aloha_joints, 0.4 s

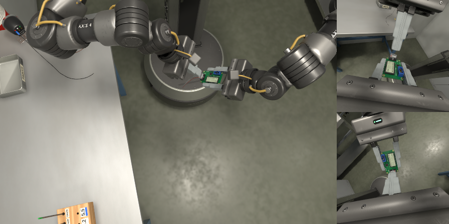R joints 64 42 -54 127 -80 -9 -72, 463 -138 217, 19 55 -81, 85 -50 -14, 0. L joints 80 5 -88 68 -63 36 -138, 479 -96 188, -48 -62 -63, -85 51 14, 39. Torso joints 832. Camera 780 -297 961, -27 6 -96, 22 98 0
[1.395, 0.081, -1.528, 1.191, -1.105, 0.625, -2.404, 0.36, 1.117, 0.741, -0.947, 2.215, -1.388, -0.155, -1.252, 0.00, 0.832]

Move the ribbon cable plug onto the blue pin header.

[1.395, 0.081, -1.528, 1.191, -1.105, 0.625, -2.404, 0.27, 1.115, 0.739, -0.948, 2.213, -1.387, -0.158, -1.254, 0.25, 0.832]
